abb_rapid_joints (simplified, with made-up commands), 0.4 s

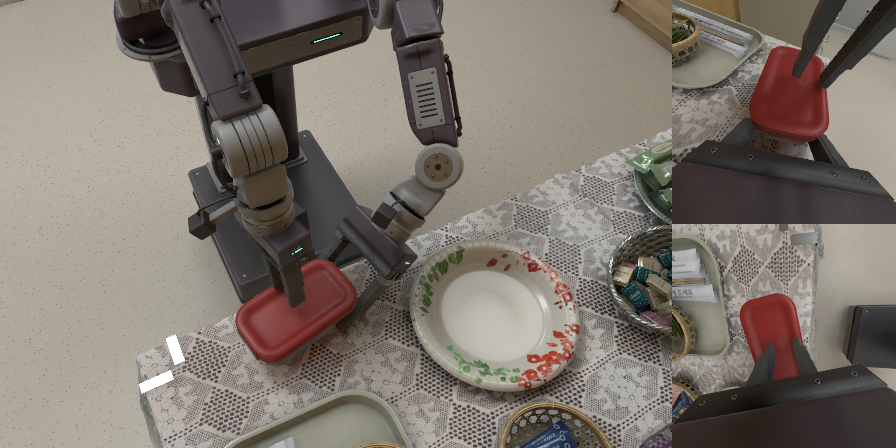R joints -1 50 68 1 52 79, 581 -174 90, 16 2 -99, -97 -20 -16, 30. L joints -13 75 54 67 50 -111, 590 -118 19, 15 -75 -64, -98 -20 0, 77. Torso joints 533. Camera 965 -285 796, -52 25 -81, 44 90 0
T_ROB_R: MoveAbsJ [-0.9,49.9,68.5,1.4,52.3,78.6], v10, fine, tool0;
T_ROB_R: g_MoveTo 29.9;
T_ROB_L: MoveAbsJ [-12.6,75.2,53.7,66.5,49.8,-111.5], v10, fine, tool0;
T_ROB_L: g_MoveTo 77.0;
Set_torso [533.0];

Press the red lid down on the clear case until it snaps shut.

T_ROB_R: MoveAbsJ [-1.9,58.6,50.4,-0.2,64.9,80.4], v200, fine, tool0;
T_ROB_L: MoveAbsJ [-12.6,75.1,53.9,66.6,49.7,-111.4], v10, fine, tool0;
T_ROB_L: g_MoveTo 72.1;
